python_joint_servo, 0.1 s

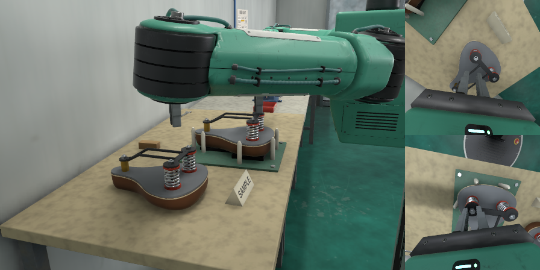R joints 93 39 -88 136 -86 91 -107, 374 -117 142, 0 0 -100, -40 92 0, 20. L joints 100 53 -91 118 -82 93 -76, 501 228 185, 0 0 -100, -63 78 0, 17. Torso joints 587. Base. Camera 118 969 414, 37 -88 -31, -93 -38 -3
right.servo_j([1.614, 0.685, -1.530, 2.367, -1.500, 1.594, -1.868])
right.gripper.move(0.020)
left.servo_j([1.742, 0.919, -1.584, 2.057, -1.425, 1.627, -1.321])
left.gripper.move(0.017)
torso.move(0.587)
base.move(0.000, 0.000, 0.000)

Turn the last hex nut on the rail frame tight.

right.servo_j([1.595, 0.681, -1.509, 2.366, -1.502, 1.612, -2.327])
